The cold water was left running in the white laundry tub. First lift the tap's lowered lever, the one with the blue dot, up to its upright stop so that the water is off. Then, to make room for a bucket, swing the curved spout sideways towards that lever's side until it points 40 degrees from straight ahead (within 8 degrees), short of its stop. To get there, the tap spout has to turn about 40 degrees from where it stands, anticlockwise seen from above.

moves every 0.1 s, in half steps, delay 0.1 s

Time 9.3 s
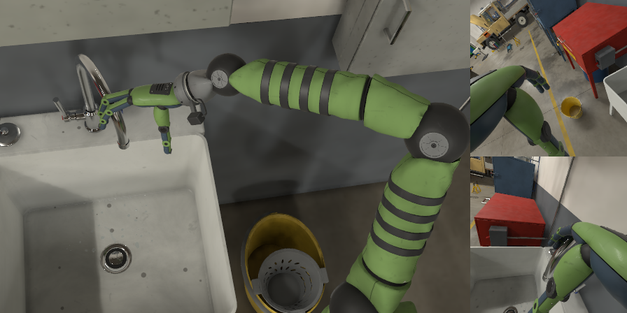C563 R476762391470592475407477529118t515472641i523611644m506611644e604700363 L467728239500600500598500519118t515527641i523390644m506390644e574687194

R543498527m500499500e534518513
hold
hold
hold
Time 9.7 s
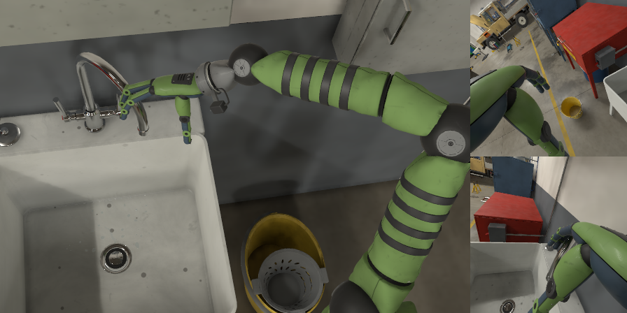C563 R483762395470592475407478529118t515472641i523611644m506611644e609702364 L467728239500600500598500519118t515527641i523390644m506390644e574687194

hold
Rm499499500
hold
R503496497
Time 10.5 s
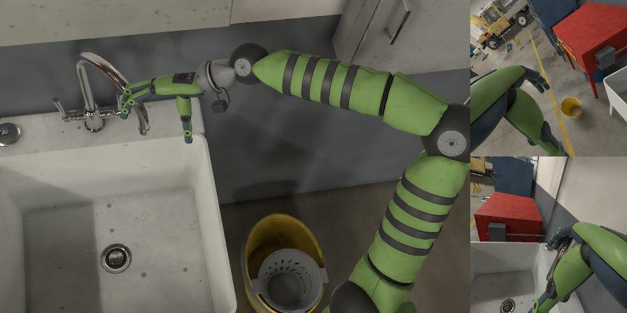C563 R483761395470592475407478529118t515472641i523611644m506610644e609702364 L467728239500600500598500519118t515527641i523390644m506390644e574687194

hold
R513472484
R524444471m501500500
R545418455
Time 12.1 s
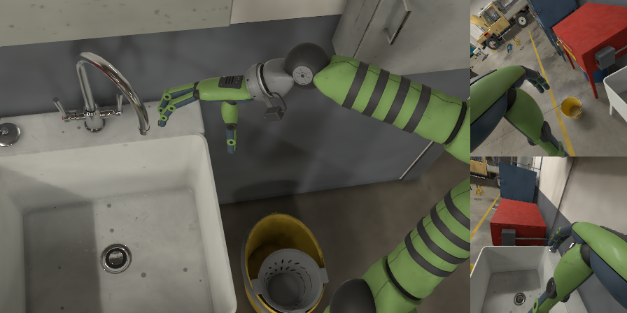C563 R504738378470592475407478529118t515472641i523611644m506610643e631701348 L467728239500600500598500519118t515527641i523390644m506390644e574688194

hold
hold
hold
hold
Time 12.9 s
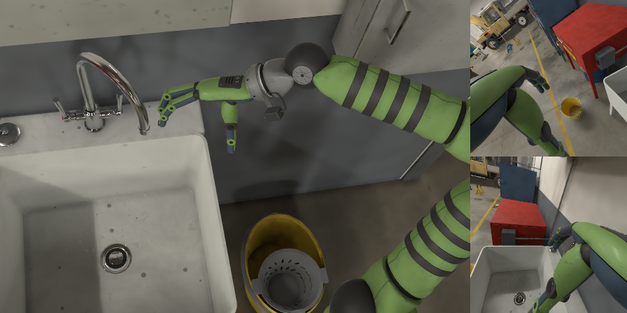C563 R504738378470592475407478529118t515472641i523611644m506610643e631701348 L467728239500600500598500519118t515527641i523390644m506390644e574688194

hold
hold
hold
hold
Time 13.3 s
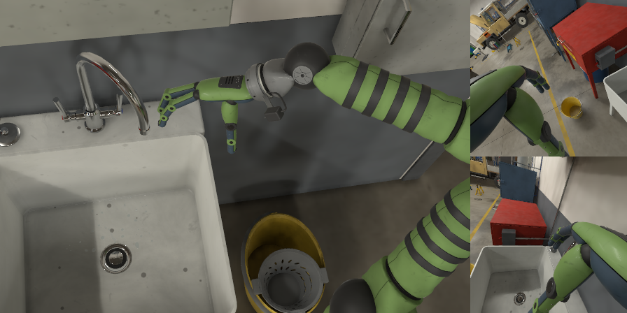C563 R504738378470592475407478529118t515472641i523611644m506610643e631701348 L467728239500600500598500519118t515527641i523390644m506390644e574688194

done
